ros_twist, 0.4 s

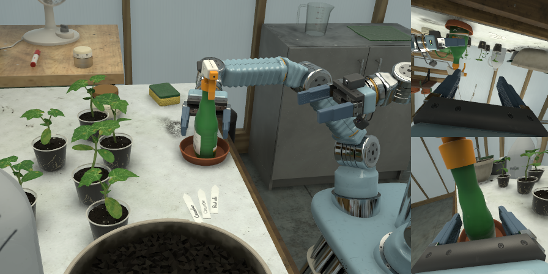R 649 80 933, 24 94 -23, 97 -25 0, 84. L 433 161 1019, 98 8 -18, -8 100 0, 82. Camera 855 989 1419, -20 -86 -48, -98 20 5

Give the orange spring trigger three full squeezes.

right_twist: {linear: {x: -0.006, y: -0.021, z: 0.000}, angular: {x: 0.01, y: 0.00, z: -0.01}}
right_gripper: {position: 0.084}
left_twist: {linear: {x: 0.000, y: 0.000, z: 0.000}, angular: {x: 0.00, y: 0.00, z: 0.00}}
left_gripper: {position: 0.082}
